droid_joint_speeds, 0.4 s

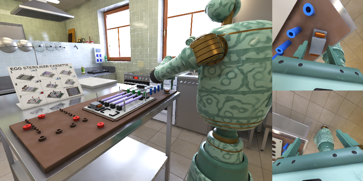R joints 140 68 -126 109 -109 109 -136, 426 -376 212, -1 0 -100, -69 -72 0, 110. L joints 69 -4 -67 80 107 -136 -106, 448 -68 55, 0 0 -100, -76 -65 0, 60. Torso joints 338. Base. Camera -158 823 323, 71 -65 -26, -68 -73 -3

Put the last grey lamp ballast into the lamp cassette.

[0.00, 0.00, 0.00, 0.00, 0.00, 0.00, 0.00, 0.00, -0.04, -0.01, 0.00, -0.02, -0.07, 0.03, -0.05, 0.46, 0.000, 0.000, 0.000, 0.000]
